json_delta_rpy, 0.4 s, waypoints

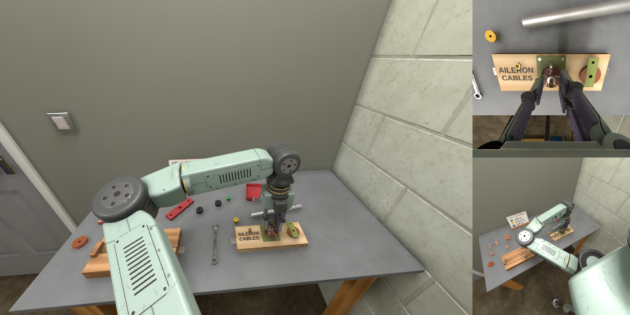R 613 -116 80, 0 0 -100, 8 -100 0, 26. Base. Camera 246 0 548, 86 0 -51, 0 -100 0

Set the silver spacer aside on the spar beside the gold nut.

{"arm": {"position": {"x": 0.1, "y": -0.2, "z": -17.1}, "rotation": {"roll": 0.3, "pitch": -0.1, "yaw": 0.2}}, "base": {"forward": -0.1, "left": 0.3, "turn_left": 0.0}}
